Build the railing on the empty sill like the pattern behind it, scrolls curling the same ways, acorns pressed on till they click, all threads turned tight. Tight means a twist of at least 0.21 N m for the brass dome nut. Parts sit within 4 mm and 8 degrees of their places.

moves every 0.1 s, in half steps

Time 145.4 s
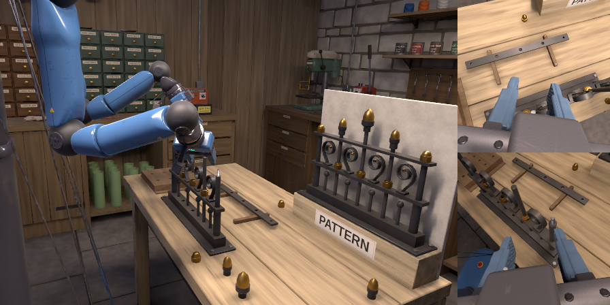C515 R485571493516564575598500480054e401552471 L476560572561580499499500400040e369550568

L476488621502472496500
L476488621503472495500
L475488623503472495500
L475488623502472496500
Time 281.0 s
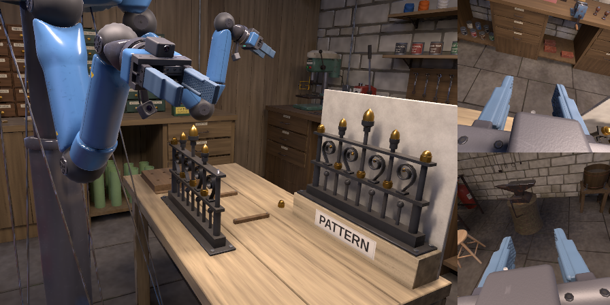C515 R489514372565529430427500432054e419561447 L545495617578545544549500413054e476546586

B517514458
B513511468
B508507479
B503503491
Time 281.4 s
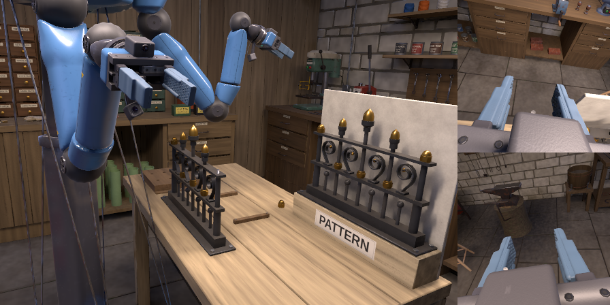C515 R482514367559529424421500439054e418561448 L559496606581545537541500409054e490546581

hold
hold
hold
hold
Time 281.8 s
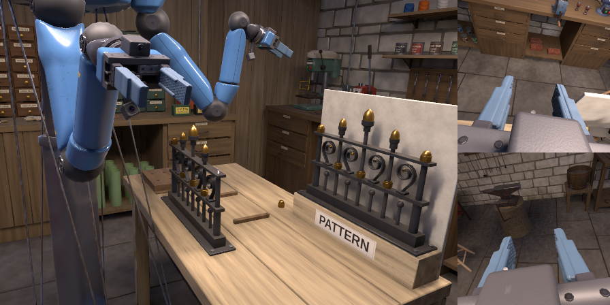C515 R481514367559529424421500439054e418561448 L557495607582545537541500409054e490546581

hold
hold
hold
hold
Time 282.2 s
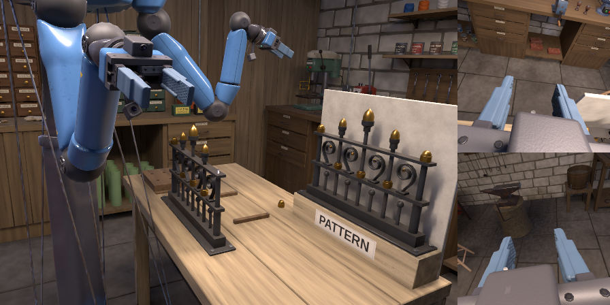C515 R482514367559529424421500439054e418561448 L558495607581545537541500409054e490546581

hold
L506536494499498502500
L514578487496496507500
L520606484491490516500
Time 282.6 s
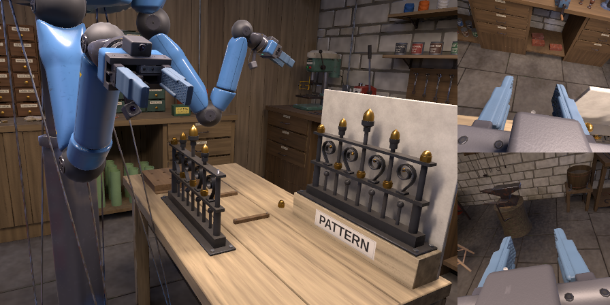C515 R482514367559529424421500439054e418561448 L560506605579549538544499410054e484550578

L524618481487484525500
L522624480483480532500
L519626478477478535500
L511624476474476536500
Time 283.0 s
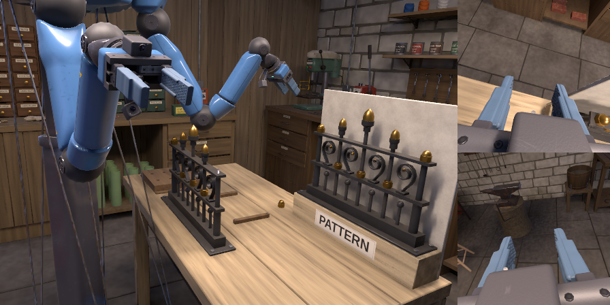C515 R482514367559529424421500439054e418561448 L564534600558571539557498418054e479554574

L503626477472472535500
L497624476470472534500
L491624475470470531500
L489622474469468529500
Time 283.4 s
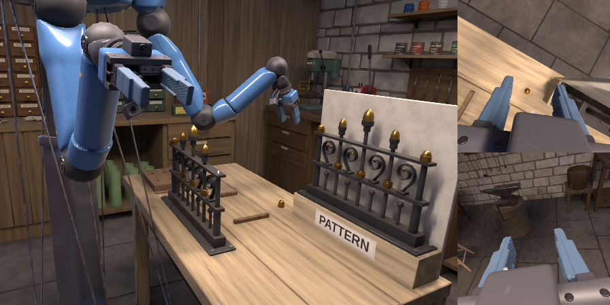C515 R482514367559529424421500439054e418561448 L564562595530590531575498434054e480553573

L487622473468470526500
L486622475470470522500
L488620475472470519500
L488620475474470515500
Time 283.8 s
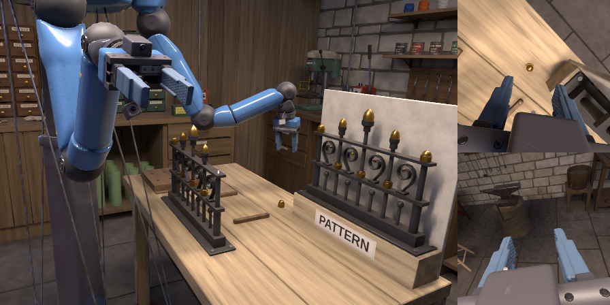C515 R482514367559529424421500439054e418561448 L561589589509599514589498454054e480553574

L489620478477472513500
L490620481478474511500
L492618485482478508500
L496614491489488503500
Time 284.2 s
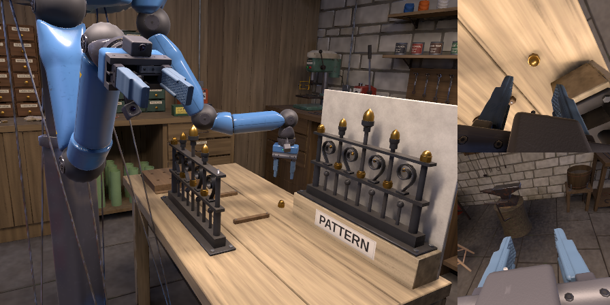C515 R482514367559529424421500439054e418561448 L559616585500600500596500471054e480553575

L497606496497496501500
L498582499
L500554500
L500526500
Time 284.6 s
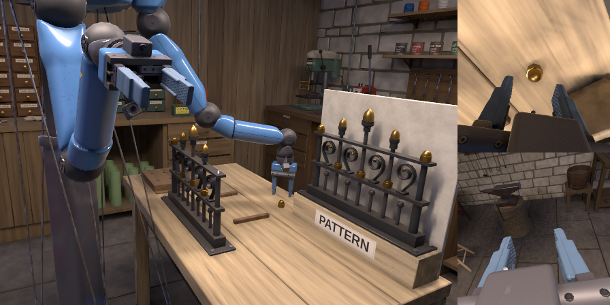C515 R482514367559529424421500439054e418561448 L559632585499600500596501472054e483551576

hold
hold
hold
hold
